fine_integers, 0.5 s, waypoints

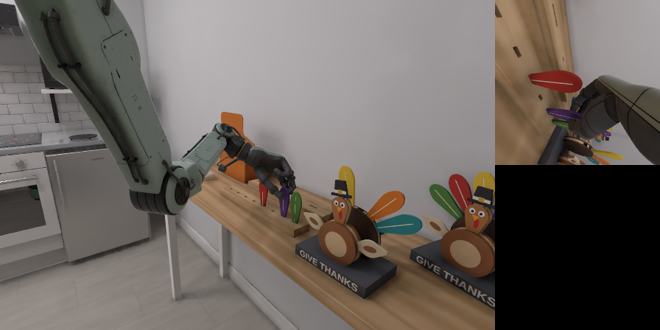R 622 34 108, -16 -74 -65, 98 -21 -1, 16, tips 20 38 149, 31 73 150, 8 74 150, -13 48 80. Base. Camera -39 -408 429, 71 64 -28, 67 -74 0
62151,3364,10792,19042,15502,-8860,1594,1966,3845,14890,3127,7339,14991,829,7358,14994,-1338,4812,7971,0,0,0

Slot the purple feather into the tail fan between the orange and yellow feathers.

62135,3396,10803,19041,15515,-8835,305,1974,4582,14896,3057,6656,15002,829,6670,15002,-1340,4812,7982,-1,0,-3
